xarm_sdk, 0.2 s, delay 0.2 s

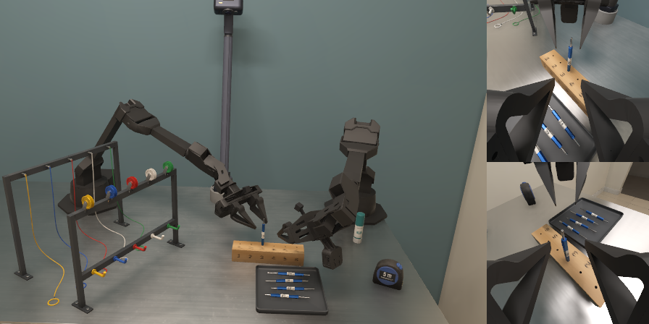R 368 120 106, 59 61 -54, 71 -71 -3, 43. L 437 190 115, -57 -56 -60, -70 72 0, 33. Camera 1416 85 671, -94 -1 -34, -2 100 3
right.set_servo_cartesian([368.2, 120.1, 105.6, -177.2, -57.6, 42.8])
right.set_gripper_position(551)
left.set_servo_cartesian([437.0, 190.3, 114.8, -179.7, -53.4, -136.0])
left.set_gripper_position(423)

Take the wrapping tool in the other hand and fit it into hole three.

right.set_servo_cartesian([337.4, 94.5, 146.4, -177.3, -58.2, 43.3])
right.set_gripper_position(550)
left.set_servo_cartesian([448.3, 201.6, 125.2, -179.7, -53.4, -135.8])
left.set_gripper_position(417)
